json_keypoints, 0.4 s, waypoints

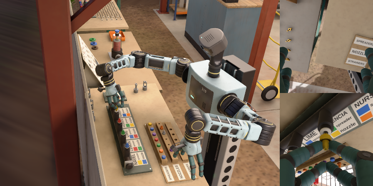R 486 -216 1022, -26 33 -91, -79 -62 0, 5, tips 19 -12 130, 19 10 130, -19 5 128, -19 -6 128. L 462 401 1126, 0 0 -100, 0 -100 0, 112, tips 19 66 131, 19 -66 131, -19 -66 131, -19 66 131. Base. Camera 1113 1166 2076, -40 -74 -54, -89 45 5
{"right": {"points": [517.9, -256.1, 1130.4, 496.4, -208.3, 1021.8, 476.6, -223.8, 1021.8], "thumb": [18.6, -11.5, 129.8], "index": [18.6, 9.8, 130.3], "middle": [-18.6, 4.8, 128.5], "ring": [-18.6, -5.8, 128.4]}, "left": {"points": [462.4, 400.6, 1246.2, 462.3, 334.8, 1126.2, 462.1, 466.5, 1126.2], "thumb": [18.6, 66.1, 131.0], "index": [18.6, -66.1, 131.0], "middle": [-18.6, -66.1, 131.0], "ring": [-18.6, 66.1, 131.0]}, "base": [0.0, 0.0, 0.000]}

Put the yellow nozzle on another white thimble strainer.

{"right": {"points": [518.2, -256.4, 1121.2, 494.6, -210.2, 1012.5, 478.8, -222.5, 1012.5], "thumb": [18.6, 1.9, 123.9], "index": [18.6, -12.9, 118.3], "middle": [-18.6, -11.5, 119.0], "ring": [-18.6, 10.4, 119.4]}, "left": {"points": [462.4, 400.7, 1246.1, 462.3, 334.9, 1126.1, 462.2, 466.6, 1126.2]}, "base": [-0.2, 0.0, 0.000]}
